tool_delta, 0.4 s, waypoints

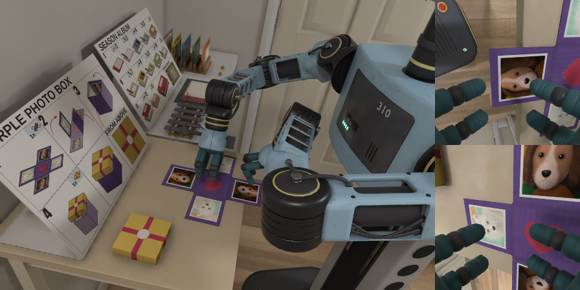R 30 577 600, -9 90 -43, 18 44 88, 39, tips 19 -28 112, 19 27 112, -19 27 112, -19 -27 112. L 172 585 602, -24 97 5, -95 -24 20, 38, tips 19 27 112, 19 -27 112, -19 -27 112, -19 27 112. Base. Camera 623, 6 61 79, 99 -10 0

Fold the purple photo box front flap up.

R499515531500500500501t500500500i500500501m500500501r500500501 L501493534500500500499t500500500i500500500m500500500r500500500 B500500500
